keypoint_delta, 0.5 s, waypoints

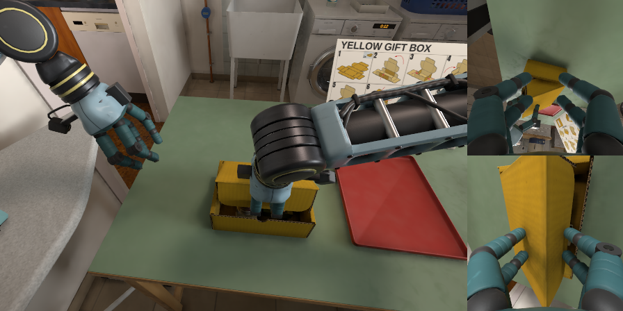R 63 362 246, 4 92 39, -9 39 -92, 49, tips 19 -33 131, 19 32 131, -19 33 132, -19 -33 131. L -165 292 284, 43 90 -3, -14 10 99, 35, tips 19 25 131, 19 -26 131, -19 -26 131, -19 25 131. Base. Head 2 47. Camera 492, 0 73 68, 100 0 0

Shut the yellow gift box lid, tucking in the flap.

R500502500499505487502494516t500502500i500497500m500497499r500503499 L501500502498500497499499497t500500500i500500500m500500500r500501500 B500500500
